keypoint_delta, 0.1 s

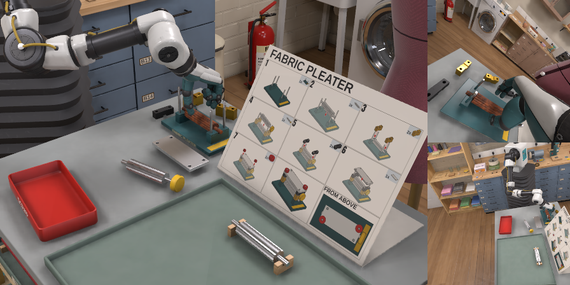R -33 708 1328, 0 100 1, 78 -1 62, 46, tips 14 16 124, 23 77 126, 6 77 125, -10 40 66, -21 39 60. Base. Camera 786, 0 52 85, 100 0 0

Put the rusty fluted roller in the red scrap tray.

R499529500501499500502499500t500500500i500500500m500500499r500500501l501500500 B500500500
